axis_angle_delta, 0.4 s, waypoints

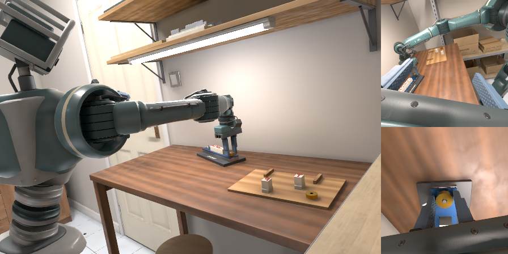R 619 -310 948, 0 0 -100, -91 42 0, 32. L 445 104 1212, -23 -95 -20, -85 29 -43, 110. Base. Camera -405 -747 1266, 85 51 -17, 49 -86 -15

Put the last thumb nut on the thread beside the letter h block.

right position: 0.0 0.0 0.8; rotation: -0.04 0.00 1.00 0.5; gripper: 4.0
